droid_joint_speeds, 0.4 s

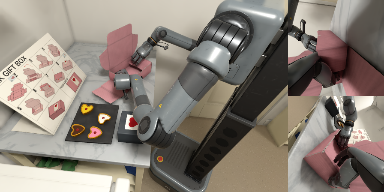R joints 5 20 -22 111 44 -67 -67, 520 -92 56, 43 1 -90, 4 100 4, 46, tips 17 17 123, 27 80 125, 6 78 125, -15 75 121. L joints 7 46 -45 108 37 -18 -64, 541 112 26, 79 -5 -62, 5 100 -1, 0, tips 14 -37 122, 24 -51 123, 6 -51 123, -13 -50 120. Torso joints 735. Base. Camera 33 660 646, 35 -61 -71, -84 -55 6

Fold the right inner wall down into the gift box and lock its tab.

[-0.31, -0.02, -0.11, 0.06, -0.38, 0.65, -0.40, 0.65, -0.001, 0.010, -0.001, -0.001, -0.009, 0.000, 0.000, -0.008, -0.001, 0.001, -0.003, 0.000, 0.00, 0.00, 0.00, -0.01, 0.00, 0.00, 0.00, 1.00, 0.000, 0.000, 0.000, 0.000, 0.000, 0.000, 0.000, 0.000, 0.000, 0.000, 0.000, 0.000, 0.001, 0.000, 0.000, 0.000]
